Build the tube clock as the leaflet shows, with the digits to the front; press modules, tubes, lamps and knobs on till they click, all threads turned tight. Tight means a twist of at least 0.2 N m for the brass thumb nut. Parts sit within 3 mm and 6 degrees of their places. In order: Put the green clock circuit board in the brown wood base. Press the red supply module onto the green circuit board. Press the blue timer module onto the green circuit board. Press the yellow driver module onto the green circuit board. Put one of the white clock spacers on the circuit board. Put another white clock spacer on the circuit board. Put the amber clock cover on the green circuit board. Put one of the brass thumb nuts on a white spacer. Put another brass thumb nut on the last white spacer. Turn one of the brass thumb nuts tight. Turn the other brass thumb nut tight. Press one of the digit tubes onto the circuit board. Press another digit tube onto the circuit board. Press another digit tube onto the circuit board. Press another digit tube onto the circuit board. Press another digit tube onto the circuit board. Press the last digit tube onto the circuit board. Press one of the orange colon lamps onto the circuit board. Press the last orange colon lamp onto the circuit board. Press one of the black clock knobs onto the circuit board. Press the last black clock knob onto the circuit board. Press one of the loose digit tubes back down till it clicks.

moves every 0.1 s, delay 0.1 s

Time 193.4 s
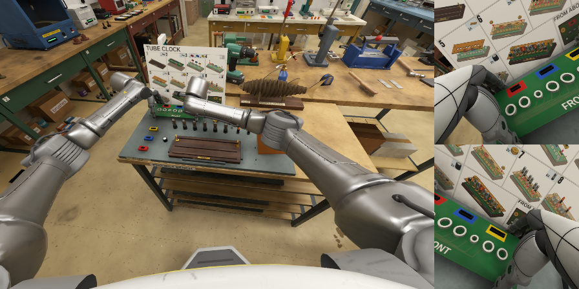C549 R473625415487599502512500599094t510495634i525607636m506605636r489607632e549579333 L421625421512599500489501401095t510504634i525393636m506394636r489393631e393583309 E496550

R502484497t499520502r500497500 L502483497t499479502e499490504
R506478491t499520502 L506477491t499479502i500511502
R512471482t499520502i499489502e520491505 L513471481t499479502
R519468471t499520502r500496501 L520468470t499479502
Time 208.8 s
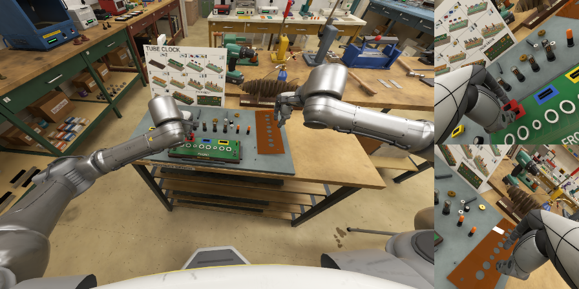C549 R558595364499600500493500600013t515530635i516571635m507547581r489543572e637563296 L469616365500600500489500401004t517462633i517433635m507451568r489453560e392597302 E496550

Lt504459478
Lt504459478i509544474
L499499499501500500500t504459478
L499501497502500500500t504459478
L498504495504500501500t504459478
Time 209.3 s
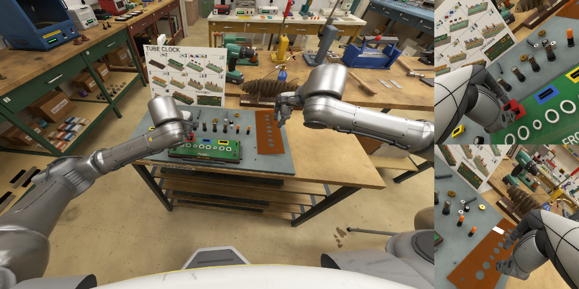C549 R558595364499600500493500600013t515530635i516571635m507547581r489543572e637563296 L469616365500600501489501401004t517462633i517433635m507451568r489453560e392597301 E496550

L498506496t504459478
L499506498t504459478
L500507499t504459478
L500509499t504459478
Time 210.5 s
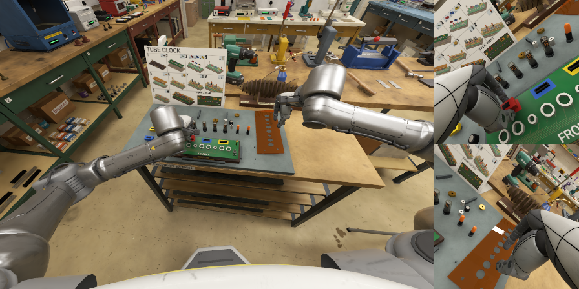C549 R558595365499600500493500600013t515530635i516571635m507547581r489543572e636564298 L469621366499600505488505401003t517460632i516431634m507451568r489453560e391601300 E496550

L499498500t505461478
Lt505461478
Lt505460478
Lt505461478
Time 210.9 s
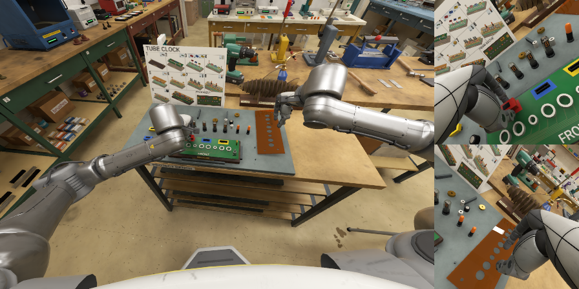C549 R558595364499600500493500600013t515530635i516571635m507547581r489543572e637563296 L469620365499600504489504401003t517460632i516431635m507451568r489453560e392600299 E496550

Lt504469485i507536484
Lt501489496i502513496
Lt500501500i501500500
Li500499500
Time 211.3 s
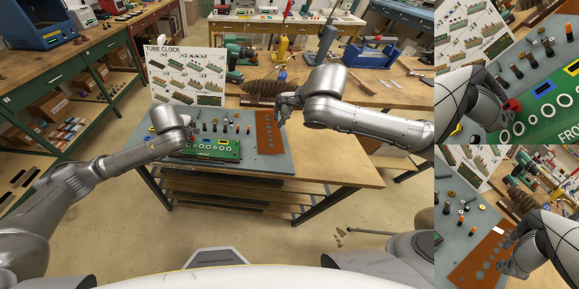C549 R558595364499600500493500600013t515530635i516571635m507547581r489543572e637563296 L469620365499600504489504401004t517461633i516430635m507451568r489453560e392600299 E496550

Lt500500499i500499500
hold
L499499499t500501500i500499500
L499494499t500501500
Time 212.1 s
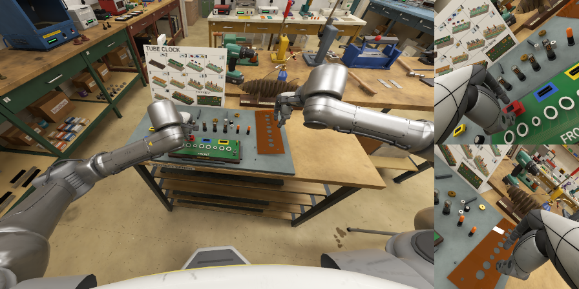C549 R558595364499600500493500600013t515530635i516571635m507547581r489543572e637563296 L469616365499600504489504401008t516464632i516427635m507451568r489454560e392598300 E496550

L499497499t499506501m500502508r500503507
Lt499504501m500500506r500501506
L499499499i500501500m499499505r500500504
Lt500500501m499499504r500500503
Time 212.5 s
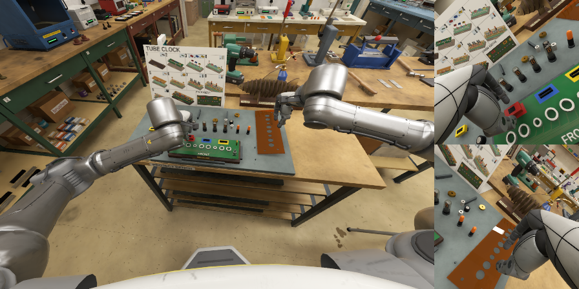C549 R558595364499600500493500600013t515530635i516571635m507547581r489543572e637563296 L469615365499600504489504401014t515470634i516427635m507453577r489457569e391597301 E496550

Lt501496500i500504500
Lt501496500m500500501
Lt501496500i500504500
Lt501497500i500504500
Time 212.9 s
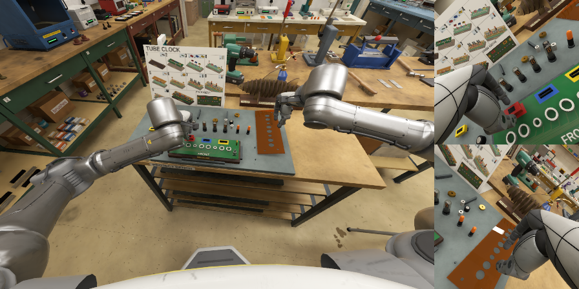C549 R558595364499600500493500600013t515530635i516571635m507547581r489543572e637563296 L469615365499600504489504401009t516467634i517430635m507453580r489457571e391597301 E496550

Lt500497500i500504500
Lt500497500i500504500
Lt500497500i500504500
Lt500497500i500504500
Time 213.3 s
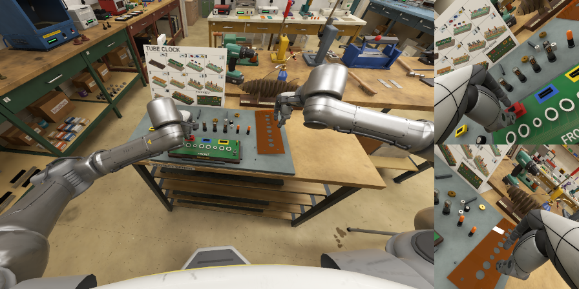C549 R558595364499600500493500600013t515530635i516571635m507547581r489543572e637563296 L469615365499600504489504401003t516463634i517435635m507453580r489457571e391597301 E496550

Lt501497500i501505500
Lt501497500i501505500
Lt501497500i501505500
Lt500497500i500505500
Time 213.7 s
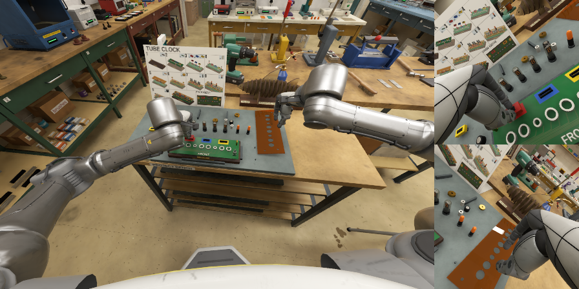C549 R558595364499600500493500600013t515530635i516571635m507547581r489543572e637563296 L469615365499600504489504401000t517460634i518441636m507453580r489457571e391597301 E496550

Lt500497501
Lt500497500
L499500500499500500500t500498499i500503499
L499501502498500499500t501490496i502511496m500500499r500500499
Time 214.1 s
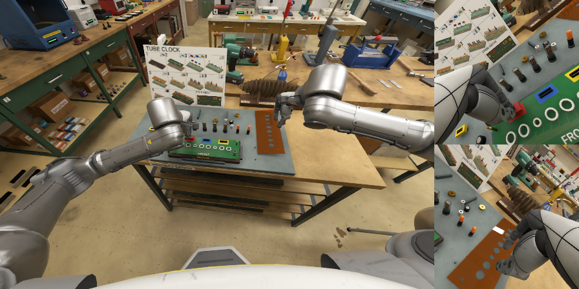C549 R558595364499600500493500600013t515530635i516571635m507547581r489543572e637563296 L469615365499600504489504401000t517457635i518443636m507453580r489457571e391597301 E496550

L499501502498500499500t501487496i502514495m500500496r500500497
L499501502498500499500t501496499i501505499r500500497
L500503501i501504499m500500497r500500497
L500507500t501497499i501501500m500500497r500500497
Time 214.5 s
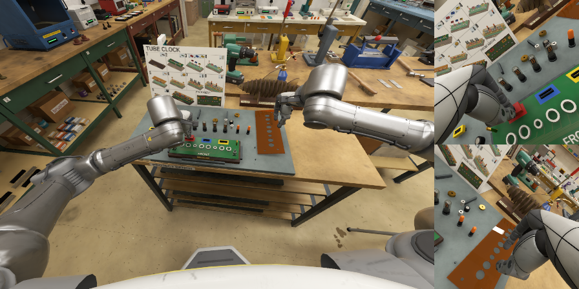C549 R558595364499600500493500600013t515530635i516571635m507547581r489543572e637563296 L469616366500600501489501401000t517458635i518446635m507453576r489457568e392597301 E496550

L499510499t502493498i501504499m500500499r500499499
L499514498t504481493i503515493r500499499
L499517499t504469487i505527486m500500499r500499498
L498520499498500501500t505463482i508534480m500500497r500499497
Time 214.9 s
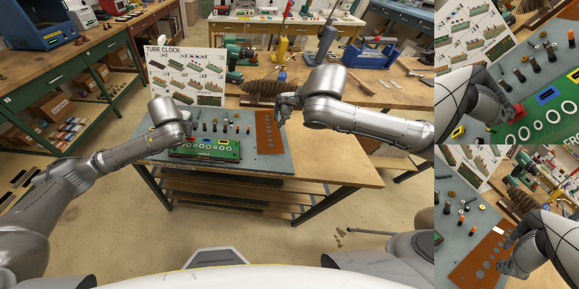C549 R558595364499600500493500600013t515530635i516571635m507547581r489543572e636564297 L469617367501600502489502401000t517458635i518447635m507453575r489456566e392597302 E496550

L498520498t505463482i507533480r500499497
L498519498t505463482i507533480m500500497r500499497
L498513498t505463482m500500497
L498506498t505463481r500499498
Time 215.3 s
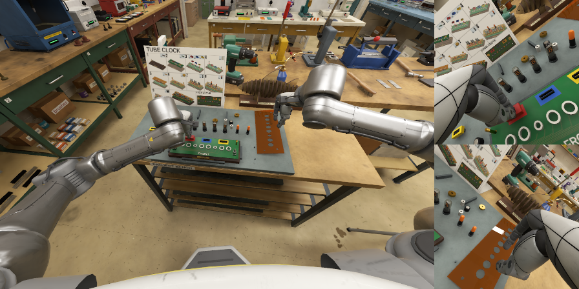C549 R557595365499600500493500600013t515530635i516571635m507547581r489543572e636564298 L469617368501600502489502401000t517458635i518448635m507453571r489455562e392598302 E496550

L498498498t505463481m500499498
L498492498t505463481m500499498
L499491498t505464482
Lt505465482i507532481
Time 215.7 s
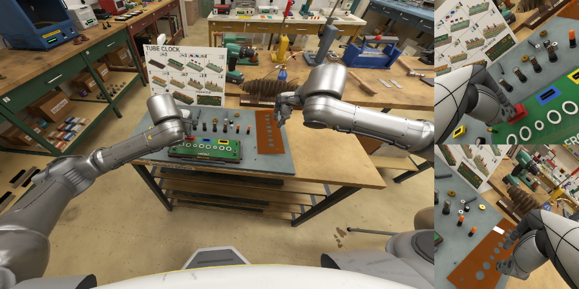C549 R558595364499600500493500600013t515530635i516571635m507547581r489543572e637563296 L469615366500600500489500401000t517457634i519447635m507452568r489454561e392596302 E496550

Lt505465482
Lt505465482
L498498499t505465483i507531482
L489494500t502476489i504520489m500500503r500501502
L478489501t499498497i500498498m500501506r500502506
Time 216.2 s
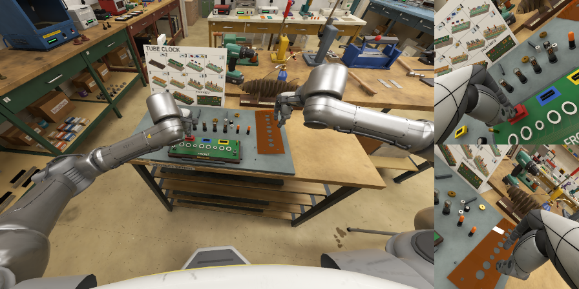C549 R558595364499600500493500600013t515530635i516571635m507547581r489543572e637563296 L469614366500600500489500401000t517457634i518447635m507452568r489454561e392596302 E496550

L464490502t498515500i498481501m500501511r500502509e473488487
L453494503t497517500i498480501r500502507
L447498503m500500506r500501505
L446501503m500500502r500500502
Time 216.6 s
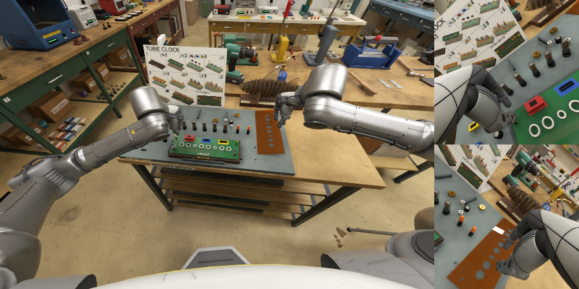C549 R558595364499600500493500600013t515530635i516571635m507547581r489543572e637563296 L456611367500600500489500401009t516467634i517432635m507453578r489456569e382592297 E496550

L447504504
L448506504
L451509503
L456511503
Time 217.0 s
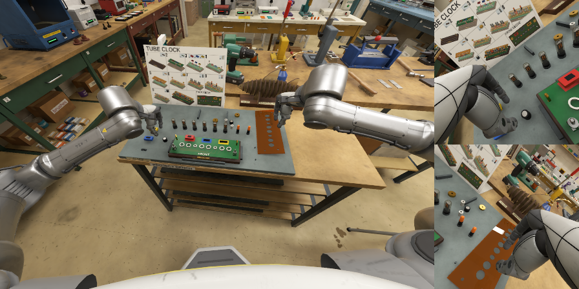C549 R558595364499600500493500600013t515530635i516571635m507547581r489543572e637563296 L434612369500600500489500401018t515473634i516425636m507453580r489457571e369588285 E496550

L470513502
L484513501t500499501
L495508500
Lt500499500
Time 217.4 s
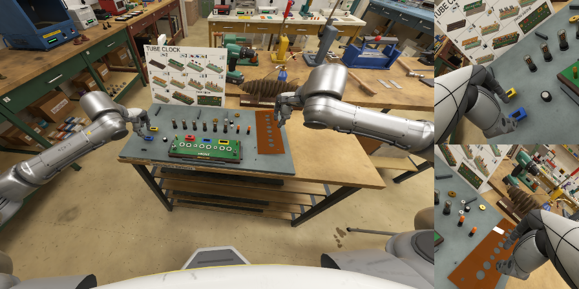C549 R558595364499600500493500600013t515530635i516571635m507547581r489543572e637563296 L421618370500600500489500401018t515473634i516425636m507453580r489457571e364587277 E496550

hold
hold
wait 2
L501499499
hold
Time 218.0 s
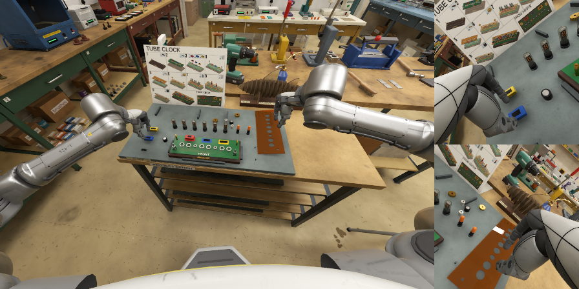C549 R558595364499600500493500600013t515530635i516571635m507547581r489543572e637563296 L421618370500600500489500401017t515472634i516425636m507453580r489457571e364588277 E496550

hold
hold
L500502499500501500500
L500506499
L500509498
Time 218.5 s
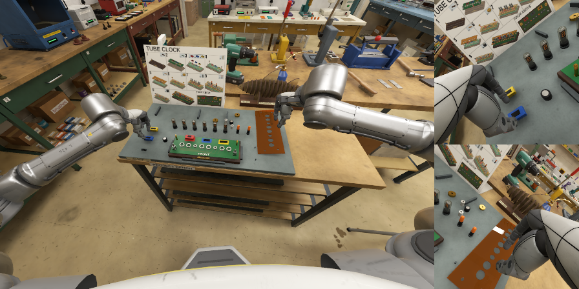C549 R558595364499600500493500600013t515530635i516571635m507547581r489543572e637563296 L421619370500600500488500401017t515472634i516425636m507453580r489457571e364588277 E496550

L500511498
L500512499
L500512499
L500509499
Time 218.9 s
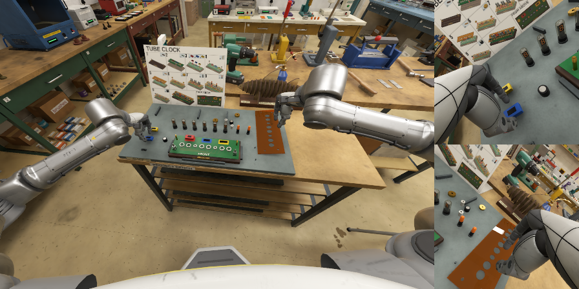C549 R558595364499600500493500600013t515530635i516571635m507547581r489543572e637563296 L421623370500600500488500401017t515472634i516425636m507453580r489457571e365590276 E496550

L500505499
L500502499
hold
hold
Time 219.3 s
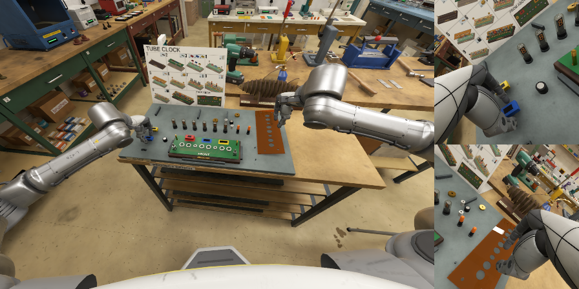C549 R558595364499600500493500600013t515530635i516571635m507547581r489543572e637563296 L421626370500600500488500401017t515472634i516425636m507453580r489457571e365592275 E496550

hold
Lt501497500i500503500
Lt501496500i500505500
Li500505500
Lt501497500i500505500
Lt500497500i500505500
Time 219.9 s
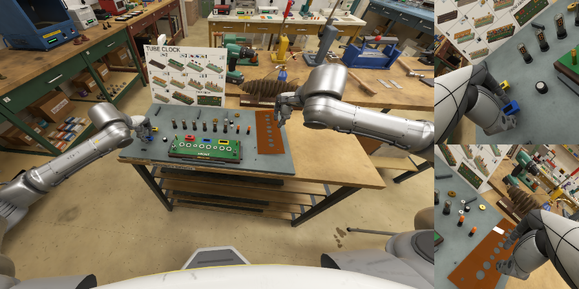C549 R558595364499600500493500600013t515530635i516571635m507547581r489543572e637563296 L421626370500600500488500401011t515469634i517430636m507453580r489457571e365592275 E496550

Lt500497500i500505500
Lt500499500
Lt503484495i503517493m500500498r500500499
Lt507467486i507533483m500500496r500500497
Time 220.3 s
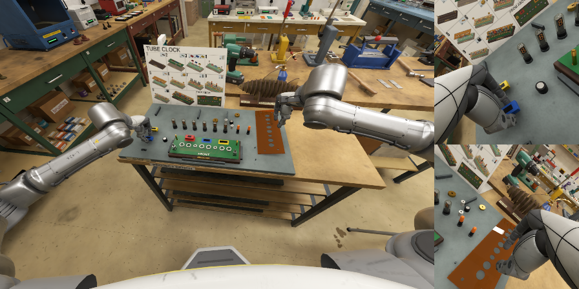C549 R558595364499600500493500600013t515530635i516571635m507547581r489543572e637563296 L421626370500600500488500401008t516467634i516433636m507453580r489457571e365592275 E496550

Lt506456476i510544473r500500497
L500495498t506456476m500500497r500500497
L501488498t506457477m500500497r500500497
L509479498t505459477i510544473m500500497r500500497e501490511
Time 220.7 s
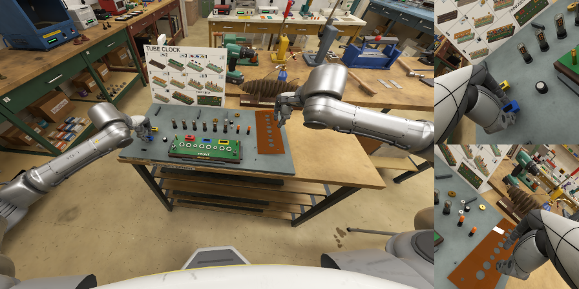C549 R558595364499600500493500600013t515530635i516571635m507547581r489543572e637563296 L421626370500600500488500401004t516464633i517435635m507453576r489456568e365592275 E496550

L524473497t505459478m500500497r500500497e506490520
L538472496t505460478m500500497r500499497e514496527
L549476495t505460478i510546472m500500497r500499497
L553481494t505460478m500500497r500499497
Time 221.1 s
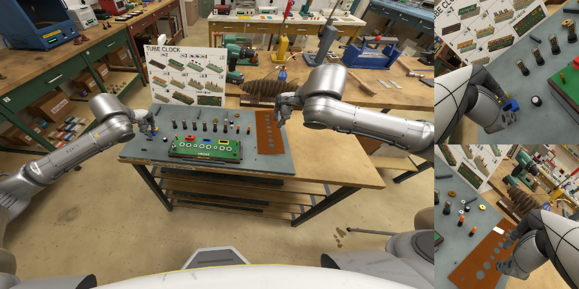C549 R558595364500600500493500600013t515530635i516571635m507547581r489543572e637563296 L430617369500600500488500401003t517463633i517434635m507452572r489456564e367589281 E496550

L555485493t505460478m500500497r500499498
L556489493t505460479m500499497
L556492494t505460479r500498499
L556495494t505460479
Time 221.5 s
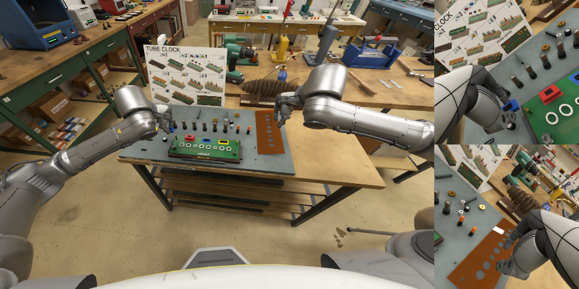C549 R558595364500600500493500600013t515530635i516571635m507547581r489543572e637563296 L452610367500600500488500401004t517462633i517433635m507452569r489455561e380591295 E496550

L557497493t505460479
L555502493t505460479e543505525
L554507493t505460479e542506521
L543513494t504460479e534508513
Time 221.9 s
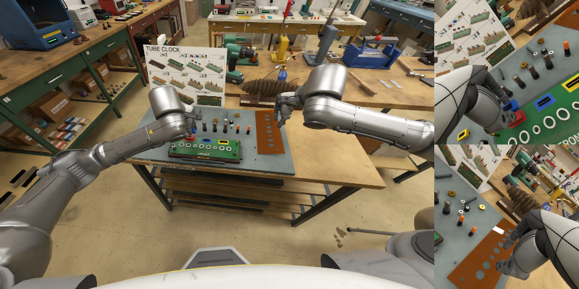C549 R558595364500600500493500600013t515530635i516571635m507547581r489543572e637563296 L475610365500600500488500401004t517462633i517434635m507451568r489453560e397594307 E496550

L526518496t504460479
L510515498t504460479
L502508498t504460479
Lt504460479
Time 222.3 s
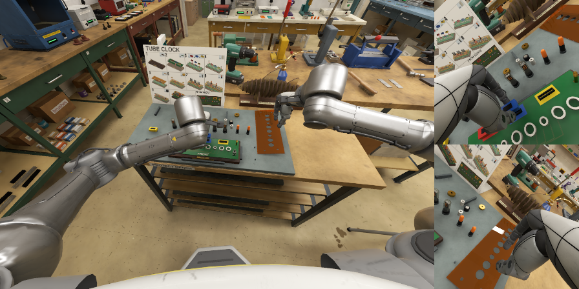C549 R557595364499600500493500600013t515530635i516571635m507547581r489543572e636563296 L488616363499600500488500401004t517463633i517434635m507451568r489453560e407597310 E496550

Lt504460479
Lt504461479
Lt504461479
Lt504461479
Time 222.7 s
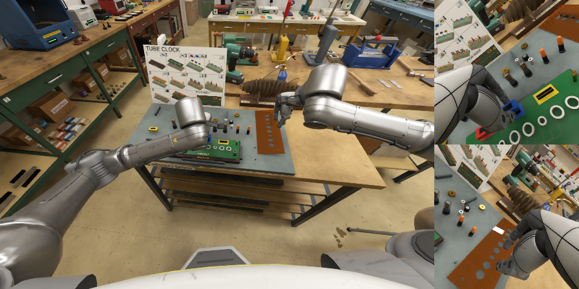C549 R557595364499600500493500600013t515530635i516571635m507547581r489543572e637563296 L488616363500600500488500401004t517463633i517434635m507451568r489453560e407598309 E496550

L497499499t504460479
Lt504461479
Lt504461479
Lt504461479
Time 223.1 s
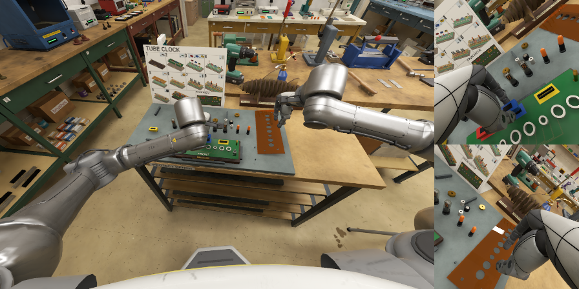C549 R557595364499600500493500600013t515530635i516571635m507547581r489543572e637563296 L488616363500600500488500401004t517463633i517434635m507451568r489453560e406598309 E496550

Lt504461479
L499500499t504461479
L499502498502499500500t504461479
L499504497503499499500t504461479
L499505497t504461479
L499506498501500500500t504461479
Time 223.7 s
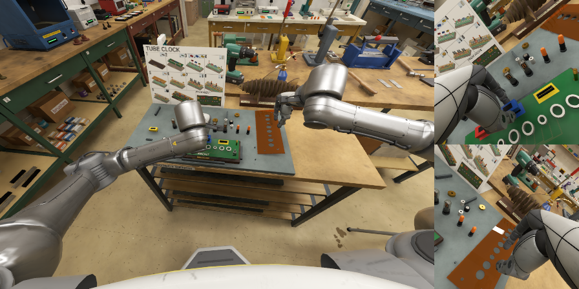C549 R557595364499600500493500600013t515530635i516571635m507547581r489543572e637563296 L488618363500600502489503401004t517463633i517434635m507451568r489453560e406599308 E496550

L499508499t504461479
L499509499t504461479
L499509499t504461479
L499513499t504461479
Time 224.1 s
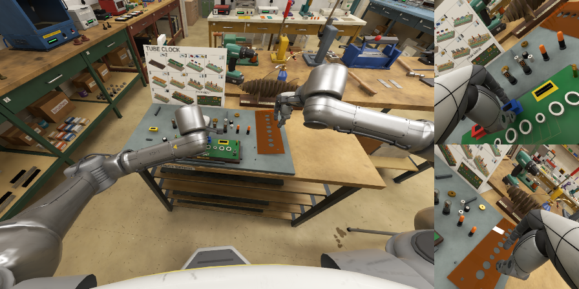C549 R558595364499600500493500600013t515530635i516571635m507547581r489543572e637563296 L488620363500600504489504401004t517462633i517433635m507451568r489453560e406600307 E496550

L499516499t504461480
L499519499t505460478i510546473
Lt505460478
Lt505460478i510546474
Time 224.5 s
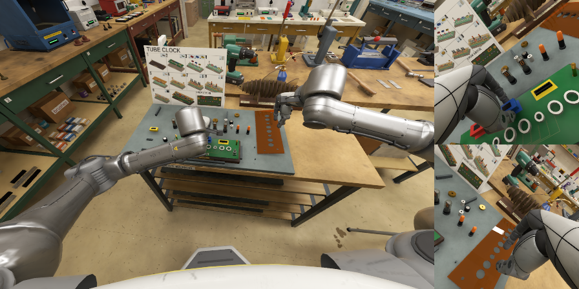C549 R558595365499600500493500600013t515530635i516571635m507547581r489543572e637564298 L488621364501600505489505401003t517461632i517433635m507451568r489453560e406601308 E496550

L499509500t505461479
L499500500t505461479
L499499500t505461479
Lt505460478
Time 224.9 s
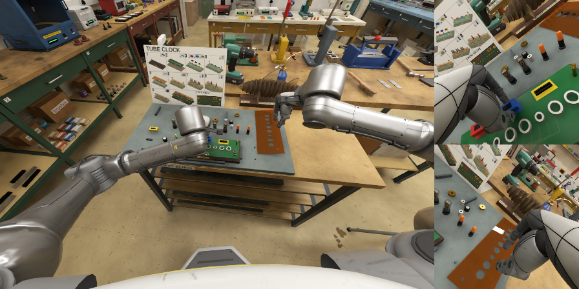C549 R557595364499600500493500600013t515530635i516571635m507547581r489543572e636564297 L488620363500600503489503401004t517462633i517433635m507451568r489453560e406601307 E496550

Lt506460478i510545474
Lt505460478
L499500499t503469485i507536483
Lt501489496i502513496
L499499499t500501500i500499500
hold
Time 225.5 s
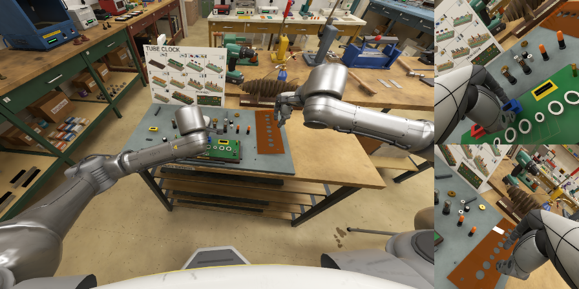C549 R557595364499600500493500600013t515530635i516571635m507547581r489543572e637563296 L488620363500600503489503401004t517463633i517433635m507451568r489453560e406601307 E496550

L499498499i500499500
Lt500500499
L499497499t500502500i500498500
L499493498t499507500i500494500m500501503r500501503
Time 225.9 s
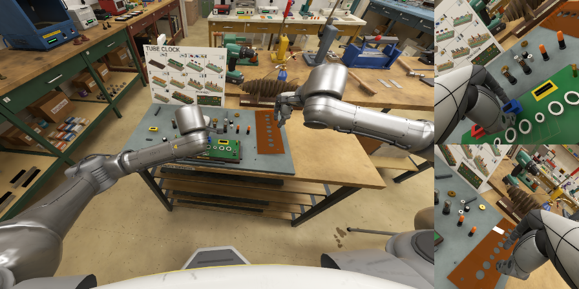C549 R557595364499600500493500600013t515530635i516571635m507547581r489543572e637563296 L488620363500600503489503401008t516465633i516430635m507451568r489453560e406601307 E496550

L498487499t499507501m500502506r500503506
L495477500t499505501i500497500m500500506r500503507e497486508
L489468502i500501500m500500507r500502507
L474468508m500500506
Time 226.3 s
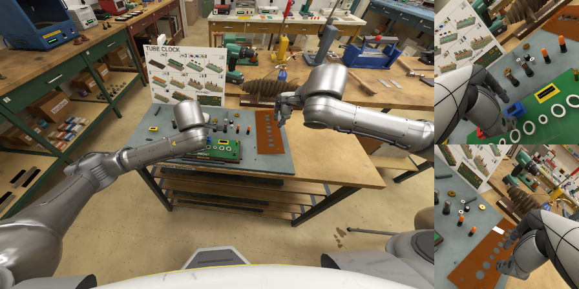C549 R558595364499600500493500600013t515530635i516571635m507547581r489543572e637563296 L487615363500600503489503401017t515472633i516425635m507453573r489456566e406598309 E496550

L460475512m500501504r500500503
L450485515499500500500m499500502
L447494516m499500502
L447501517499500500500
